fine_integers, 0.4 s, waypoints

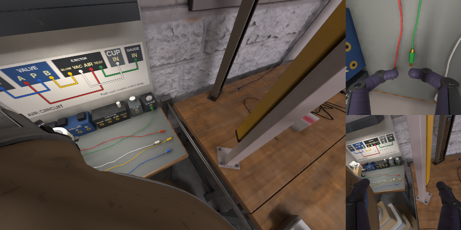R 240 -255 544, 45 78 -44, 76 -59 -27, 126, tips 0 -74 146, 0 74 147. L 40 632 62, 1 23 -97, -54 -82 -20, 17, tips 0 17 130, 0 -16 130. Base. Head 27 51. Camera 79 34 671, 56 29 -78, 45 -89 0
24027,-25481,54410,-20657,-8041,-10870,12610,0,-7443,14610,0,7368,14672,4001,63189,6172,-27910,8231,797,1659,0,1689,13019,0,-1630,13044,0,0,0,4717,8884

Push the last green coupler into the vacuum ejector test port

24040,-25427,54417,-20655,-8029,-10869,12610,0,-7436,14613,0,7361,14675,4055,61897,323,-29809,10013,71,2290,0,1983,13019,0,-1921,13044,15,11,1,4717,8884
